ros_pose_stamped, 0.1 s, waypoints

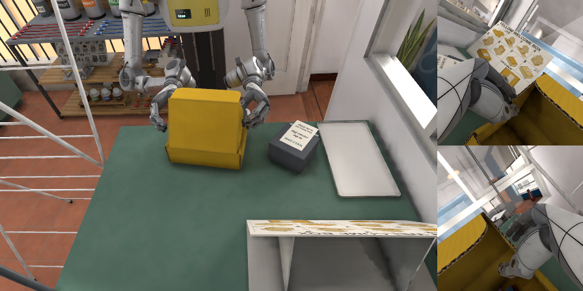R 685 -31 122, 82 48 -32, 53 -84 12, 52, tips 13 17 134, 25 85 135, 6 84 136, -12 86 131. L 697 194 125, 77 -56 -31, -61 -78 -12, 1, tips 17 -39 134, 24 -57 134, 7 -55 135, -11 -61 130. Base. Camera 1301 173 690, -66 -7 -75, -3 100 -7
right_pose: {position: {x: 0.6854, y: -0.0311, z: 0.1219}, orientation: {x: -0.770, y: -0.260, z: -0.571, w: 0.117}}
right_gripper: {position: 0.0516}
right_thumb: {thumb_x: 0.0130, thumb_y: 0.0169, thumb_z: 0.1344}
right_index: {index_x: 0.0245, index_y: 0.0850, index_z: 0.1353}
right_middle: {middle_x: 0.0065, middle_y: 0.0845, middle_z: 0.1357}
right_ring: {ring_x: -0.0118, ring_y: 0.0858, ring_z: 0.1313}
left_pose: {position: {x: 0.6973, y: 0.1943, z: 0.1251}, orientation: {x: 0.755, y: -0.296, z: 0.567, w: 0.146}}
left_gripper: {position: 0.0009}
left_thumb: {thumb_x: 0.0166, thumb_y: -0.0386, thumb_z: 0.1339}
left_index: {index_x: 0.0244, index_y: -0.0567, index_z: 0.1342}
left_middle: {middle_x: 0.0069, middle_y: -0.0548, middle_z: 0.1352}
left_ring: {ring_x: -0.0111, ring_y: -0.0606, ring_z: 0.1303}
base: {forward: 0.0000, left: 0.0000, turn_left: 0.000}

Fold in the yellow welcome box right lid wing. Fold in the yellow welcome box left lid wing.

right_pose: {position: {x: 0.6657, y: -0.0417, z: 0.1219}, orientation: {x: -0.771, y: -0.259, z: -0.569, w: 0.117}}
right_thumb: {thumb_x: 0.0128, thumb_y: 0.0175, thumb_z: 0.1344}
right_index: {index_x: 0.0245, index_y: 0.0851, index_z: 0.1354}
right_middle: {middle_x: 0.0064, middle_y: 0.0839, middle_z: 0.1357}
right_ring: {ring_x: -0.0118, ring_y: 0.0852, ring_z: 0.1313}
left_pose: {position: {x: 0.6982, y: 0.1954, z: 0.1229}, orientation: {x: 0.759, y: -0.296, z: 0.560, w: 0.147}}
left_gripper: {position: 0.0000}
left_thumb: {thumb_x: 0.0178, thumb_y: -0.0522, thumb_z: 0.1295}
left_index: {index_x: 0.0223, index_y: -0.0457, index_z: 0.1294}
left_middle: {middle_x: 0.0066, middle_y: -0.0496, middle_z: 0.1330}
left_ring: {ring_x: -0.0111, ring_y: -0.0611, ring_z: 0.1303}
base: {forward: 0.0002, left: -0.0002, turn_left: 0.000}
